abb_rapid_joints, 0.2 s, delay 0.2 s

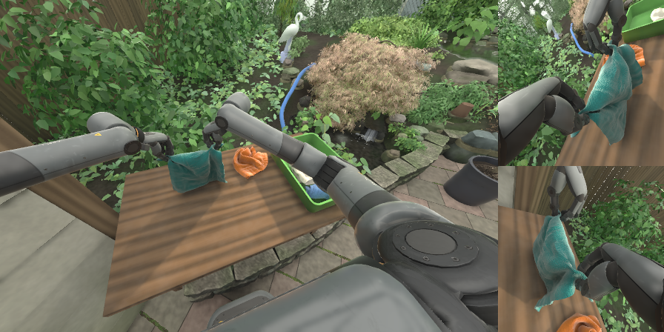R joints 49 35 -38 90 57 -70 3, 667 -70 230, 0 0 -100, 72 70 0, 1, tips 17 45 120, 25 61 124, 6 63 124, -14 58 121. L joints 82 61 -89 96 83 -37 19, 671 122 230, 0 0 -100, -78 62 0, 2, tips 20 -40 122, 25 -59 124, 6 -58 124, -13 -53 121. Torso joints 707. Base. Camera 126 -26 681, 64 -23 -73, -33 -94 0
T_ROB_R: MoveAbsJ [49.3,34.7,-37.6,90.0,56.6,-69.9,2.7], vmax, fine, tool0;
T_ROB_R: g_MoveTo 0.8;
T_ROB_R: Set_thumb [17.1,44.7,120.4];
T_ROB_R: Set_index [24.8,61.2,124.3];
T_ROB_R: Set_middle [5.6,62.9,124.0];
T_ROB_R: Set_ring [-13.5,57.5,120.7];
T_ROB_L: MoveAbsJ [82.0,60.7,-88.5,95.6,82.8,-37.3,19.1], vmax, fine, tool0;
T_ROB_L: g_MoveTo 2.4;
T_ROB_L: Set_thumb [19.6,-39.8,122.4];
T_ROB_L: Set_index [24.6,-59.4,124.3];
T_ROB_L: Set_middle [5.6,-58.0,123.9];
T_ROB_L: Set_ring [-13.1,-53.5,121.4];
Set_torso [707.0];
Set_base [0.0,0.0,0.0];

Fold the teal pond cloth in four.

T_ROB_R: MoveAbsJ [43.4,37.0,-37.7,98.6,53.7,-69.9,6.2], vmax, fine, tool0;
T_ROB_R: g_MoveTo 0.0;
T_ROB_R: Set_thumb [20.2,59.6,113.4];
T_ROB_R: Set_index [23.8,47.6,119.3];
T_ROB_R: Set_middle [5.6,56.2,121.1];
T_ROB_R: Set_ring [-13.6,57.4,120.7];
T_ROB_L: MoveAbsJ [79.6,65.0,-89.8,104.1,74.6,-35.5,26.8], vmax, fine, tool0;
T_ROB_L: g_MoveTo 0.0;
T_ROB_L: Set_thumb [20.2,-61.5,112.5];
T_ROB_L: Set_index [23.6,-44.5,118.4];
T_ROB_L: Set_middle [5.6,-51.4,121.2];
T_ROB_L: Set_ring [-13.3,-54.1,121.3];
